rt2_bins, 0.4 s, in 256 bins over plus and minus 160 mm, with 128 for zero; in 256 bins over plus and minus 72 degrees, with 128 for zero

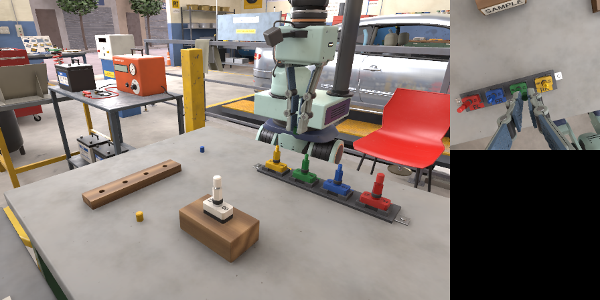R 407 241 1023, 0 -1 -100, 0 -100 1, 11. Base. Camera 917 512 1201, -67 -63 -39, -68 73 -1

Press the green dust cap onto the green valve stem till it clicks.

0 118 143 102 128 128 128 255 128 128 128
